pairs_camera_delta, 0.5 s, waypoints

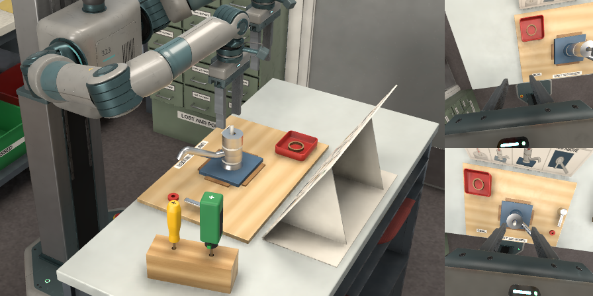R 16 -81 1887, -1 84 55, -50 47 -73, 69. L 107 -245 2082, -1 84 55, -49 47 -73, 58. Camera 1150, 1 -83 -55

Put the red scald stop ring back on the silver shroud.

R: position x=-123 y=+105 z=-69 rotation rx=+0.4 ry=+0.0 rz=+0.0 grip=-21 | L: position x=-1 y=+0 z=-1 rotation rx=+0.1 ry=+0.0 rz=+0.0
